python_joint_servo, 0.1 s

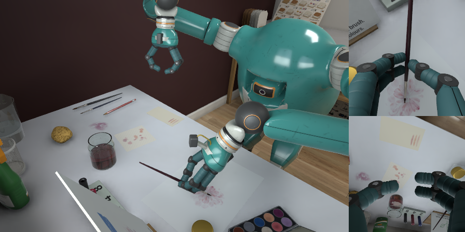R joints 126 85 -63 116 109 -98 -51, 464 -223 211, 12 5 -99, -42 91 0, 22, tips 0 -20 130, 12 19 130, -12 19 131. L joints 102 62 -63 99 -109 60 -64, 652 89 61, 47 -36 -81, -61 -79 0, 2, tips 0 10 145, 12 -9 146, -12 -9 146. Torso joints 315. Base. Camera 966 380 536, -57 -62 -54, -74 67 1
right.servo_j([2.198, 1.487, -1.105, 2.032, 1.904, -1.711, -0.892])
right.gripper.move(0.022)
right.move_thumb(0.000, -0.020, 0.130)
right.move_index(0.012, 0.019, 0.130)
right.move_middle(-0.012, 0.019, 0.131)
left.servo_j([1.788, 1.082, -1.104, 1.729, -1.894, 1.040, -1.118])
left.gripper.move(0.002)
left.move_thumb(0.000, 0.010, 0.145)
left.move_index(0.012, -0.009, 0.146)
left.move_middle(-0.012, -0.009, 0.146)
torso.move(0.315)
base.move(0.000, 0.000, 0.000)

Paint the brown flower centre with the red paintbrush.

right.servo_j([2.197, 1.488, -1.105, 2.031, 1.904, -1.710, -0.893])
left.servo_j([1.787, 1.078, -1.106, 1.726, -1.898, 1.038, -1.118])
left.gripper.move(0.000)
left.move_thumb(0.000, -0.004, 0.139)
left.move_index(0.012, 0.003, 0.141)
left.move_middle(-0.012, 0.002, 0.141)
